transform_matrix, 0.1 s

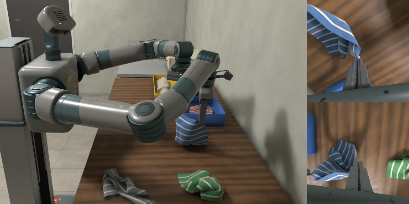R 672 -150 181, 4 21 -98, -5 -97 -22, 2. L 606 51 162, 0 0 -100, -93 37 0, 2. Base. Camera 449 -1204 676, 2 93 -37, 100 -2 2
right matrix: 0.998 -0.055 0.040 0.672 -0.062 -0.975 0.213 -0.150 0.027 -0.215 -0.976 0.181; gripper: 0.002
left matrix: -0.370 -0.929 -0.003 0.606 -0.929 0.370 0.002 0.051 0.000 0.003 -1.000 0.162; gripper: 0.002
base: 0.000 0.000 0.000

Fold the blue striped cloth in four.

right matrix: 0.998 -0.032 0.060 0.684 -0.042 -0.983 0.180 -0.145 0.053 -0.182 -0.982 0.197; gripper: 0.000
left matrix: -0.165 -0.986 -0.004 0.595 -0.986 0.165 0.002 0.057 -0.001 0.004 -1.000 0.183
